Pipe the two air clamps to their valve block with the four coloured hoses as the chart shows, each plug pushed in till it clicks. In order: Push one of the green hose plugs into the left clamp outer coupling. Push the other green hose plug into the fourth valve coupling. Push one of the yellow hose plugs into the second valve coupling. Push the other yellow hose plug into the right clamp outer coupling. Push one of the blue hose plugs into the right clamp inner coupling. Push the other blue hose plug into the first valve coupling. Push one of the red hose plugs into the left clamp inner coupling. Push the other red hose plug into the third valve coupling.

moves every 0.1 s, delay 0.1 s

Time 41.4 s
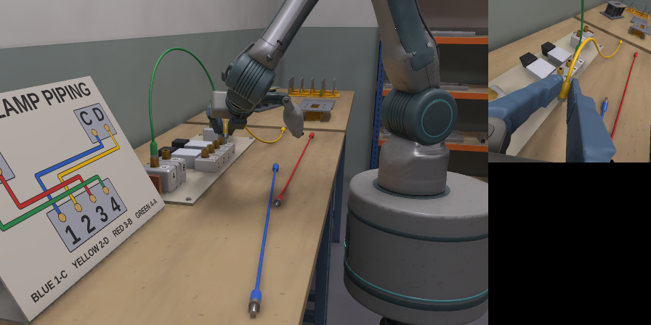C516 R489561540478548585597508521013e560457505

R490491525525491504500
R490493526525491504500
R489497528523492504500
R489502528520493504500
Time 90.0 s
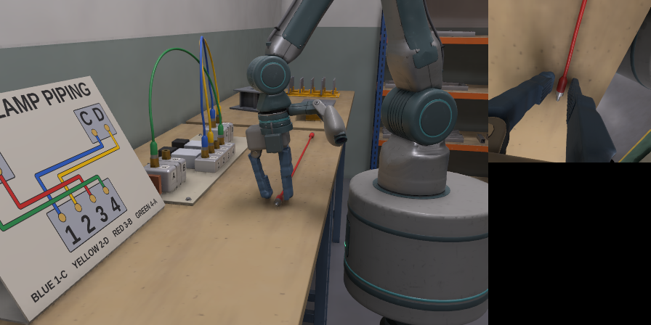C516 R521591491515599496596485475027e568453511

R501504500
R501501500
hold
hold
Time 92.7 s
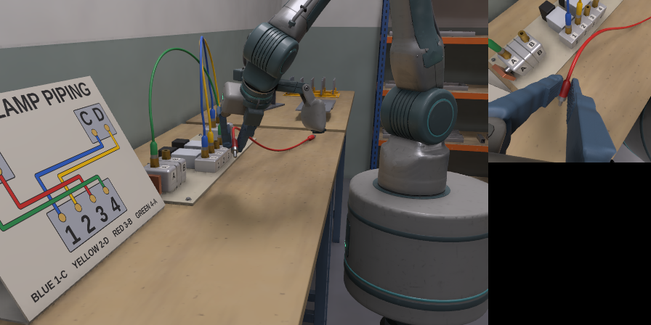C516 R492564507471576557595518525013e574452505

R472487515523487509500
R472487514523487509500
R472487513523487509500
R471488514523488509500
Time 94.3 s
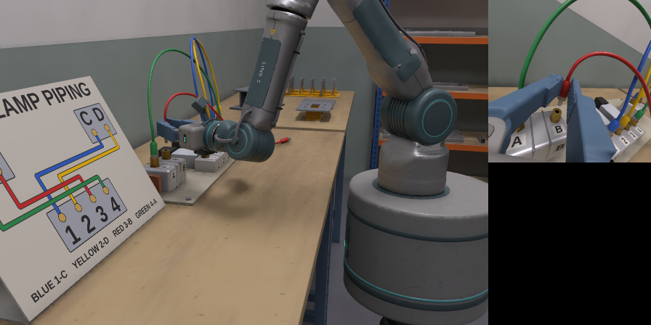C516 R454557526427500568568500573013e539471496

hold
hold
hold
hold
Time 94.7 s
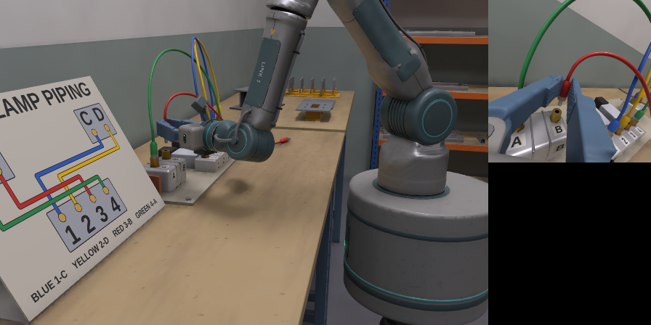C516 R454557526427500568568500573013e539471496

hold
hold
hold
hold
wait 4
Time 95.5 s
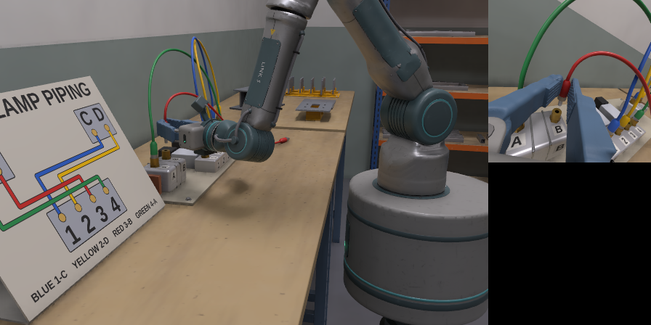C516 R454557526427500568568500573013e539471496

hold
hold
R501502501501500501500
R500505501
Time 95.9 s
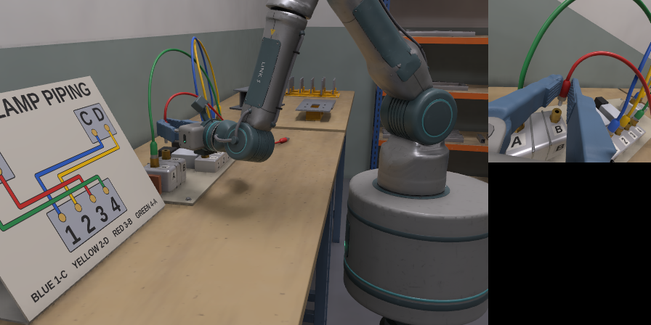C516 R454558526427500568568500573013e538472496

R499508502501500501500
R500508502
R501509501
R502507501
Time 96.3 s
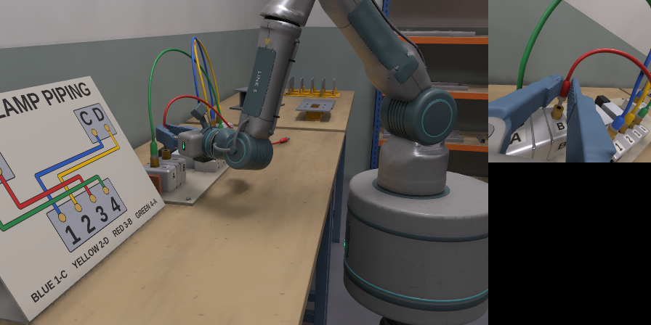C516 R454562527427499568568500573013e535475495

R502506501
R501505501
hold
hold
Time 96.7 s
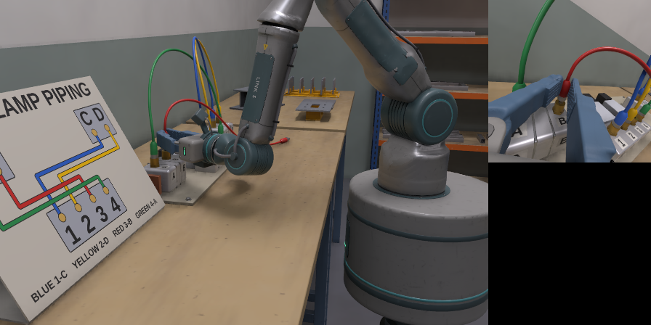C516 R454564526427499568568500573013e533476494

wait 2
R501501501
R501503501
R501506501
R501508501
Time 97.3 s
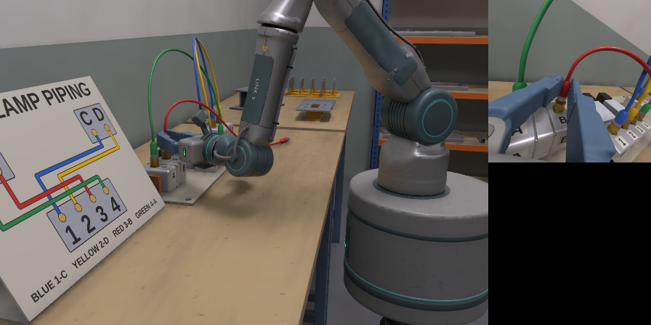C516 R454564526427498568568500573013e532477494

R501509501
R500509501
hold
hold
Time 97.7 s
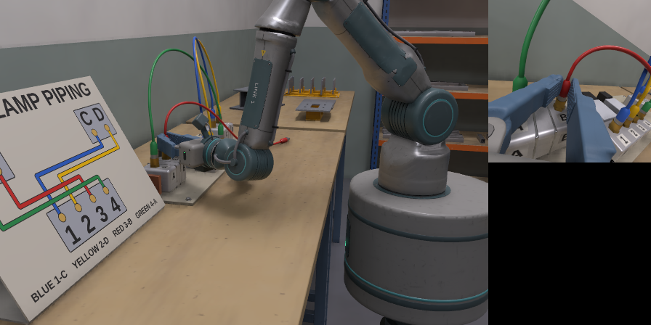C516 R454566526427497568568500573013e531478493

R500503501
R500500501
hold
R501499501
hold
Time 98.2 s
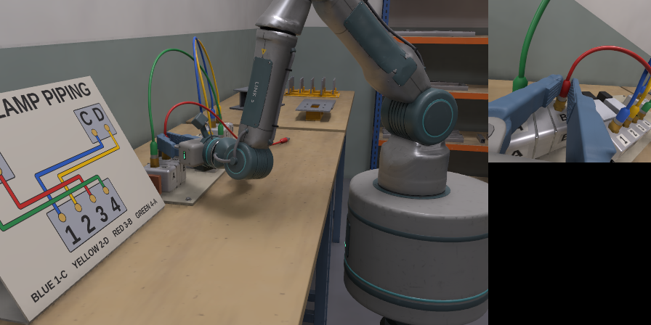C516 R454566526427498568568500573013e532478494

hold
R501499501500500500514
R501499501500500500510
hold
R501499501
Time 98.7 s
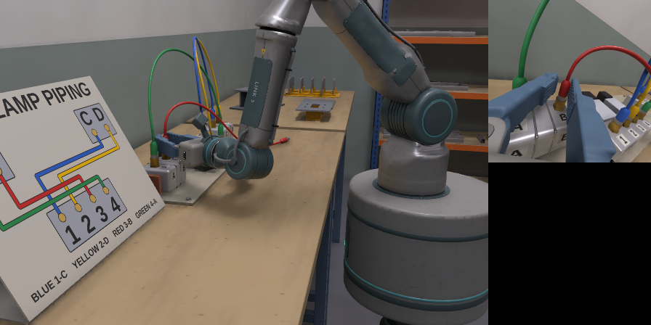C516 R454566527427499568568500573023e532478494

hold
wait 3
R503498500
R507497497
R514494495498501501500
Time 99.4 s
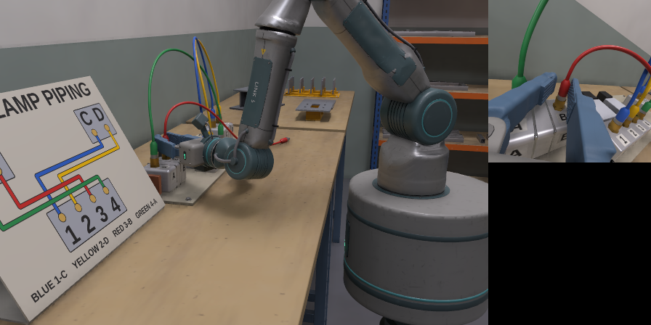C516 R455566526427499568568500573023e532477493

R522491494494504503500
R530487497488507507500
R536485503482511511500
R538486512476515514504
